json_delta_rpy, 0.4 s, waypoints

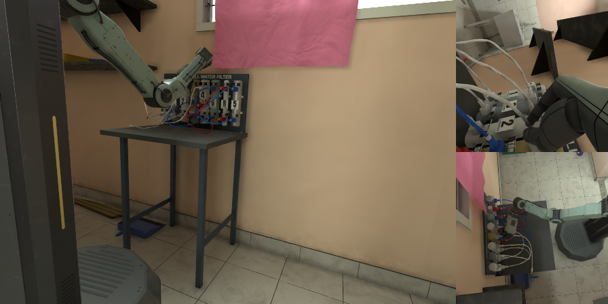R 789 -60 969, 68 15 -72, 17 93 34, 0, tips 18 44 148, 22 66 150, 8 52 81, -13 49 73. Base. Camera -565 -648 887, 95 23 -20, 24 -97 5

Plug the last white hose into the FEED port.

{"arm": {"position": {"x": -33.2, "y": -4.1, "z": 32.8}, "rotation": {"roll": 0.1, "pitch": 0.3, "yaw": 0.1}, "grip": 0.03, "thumb": {"thumb_x": 1.7, "thumb_y": -4.0, "thumb_z": 0.3}, "index": {"index_x": -1.5, "index_y": 5.5, "index_z": -0.1}, "middle": {"middle_x": 0.0, "middle_y": -0.5, "middle_z": 5.9}, "ring": {"ring_x": 0.0, "ring_y": -1.0, "ring_z": 7.0}}, "base": {"forward": -0.1, "left": 0.0, "turn_left": 0.0}}
